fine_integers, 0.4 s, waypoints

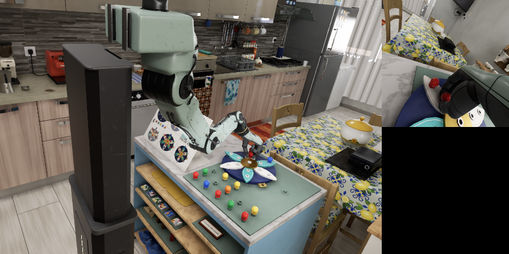R 772 217 57, 5 -2 -100, 89 -45 6, 12, tips 19 40 148, 31 71 149, 8 72 149, -14 51 67. Base. Camera -307 -632 812, 55 72 -43, 82 -56 11
77214,21659,5737,26404,16183,528,1158,1873,4047,14811,3060,7057,14946,778,7172,14940,-1355,5131,6738,0,0,0

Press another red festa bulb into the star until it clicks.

77131,21645,5427,26411,16192,334,57,2025,4520,14661,3017,6884,14852,778,6908,14833,-1355,5081,7038,33,0,10
